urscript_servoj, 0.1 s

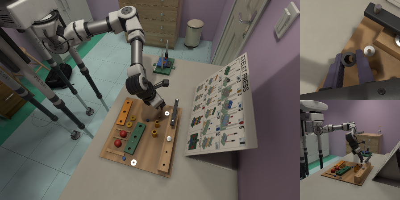R joints -31 98 100 106 111 92 -120, 779 -97 71, 36 35 -87, 70 -72 0, 21. Torso joints 610. Base. Camera 852 -489 639, -19 56 -81, 97 26 -5
servoj([-0.5400, 1.7162, 1.7488, 1.8430, 1.9369, 1.6141, -2.0902])
rq_move(206)
set_torso([0.610])
set_base([0.000, 0.000, 0.0000])

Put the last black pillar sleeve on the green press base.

servoj([-0.6437, 1.7758, 1.6835, 1.9072, 1.8829, 1.6293, -2.0380])
rq_move(254)
set_base([0.000, 0.000, 0.0001])
